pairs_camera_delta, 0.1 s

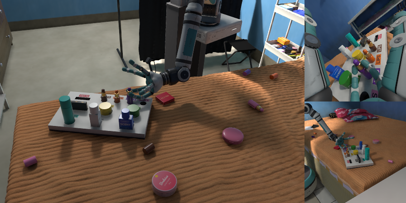R -97 -58 1169, -92 28 -28, 6 81 58, 99, tips 0 -124 123, 112 -36 129, 15 18 146, -15 19 146, -112 -36 130. Base. Camera 1398, 1 -81 -59

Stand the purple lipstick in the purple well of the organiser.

position x=+0 y=+8 z=+6 rotation rx=+0.1 ry=+0.3 rz=-0.4 grip=-15 thumb thumb_x=+0 thumb_y=+0 thumb_z=+0 index index_x=+0 index_y=+0 index_z=+0 middle middle_x=-8 middle_y=-1 middle_z=-2 ring ring_x=+8 ring_y=-1 ring_z=-2 little little_x=+0 little_y=+0 little_z=+0 | base forward=+0 left=+0 turn_left=+0.0
